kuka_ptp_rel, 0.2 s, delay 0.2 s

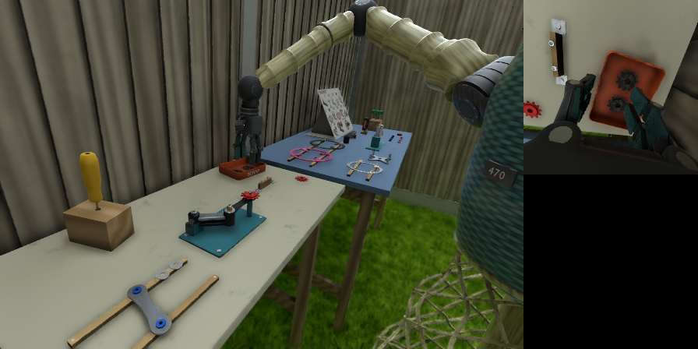R joints 144 58 14 111 -73 -58 -20, 641 -485 70, 0 0 -100, 77 -64 0, 60. Torso joints 593. Camera 609 415 369, -2 -93 -38, -100 0 6

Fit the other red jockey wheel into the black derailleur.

PTP_REL {A1 7.22, A2 3.03, A3 -6.10, A4 5.61, A5 -3.56, A6 -1.34, A7 1.03}
GRIP(60.1)
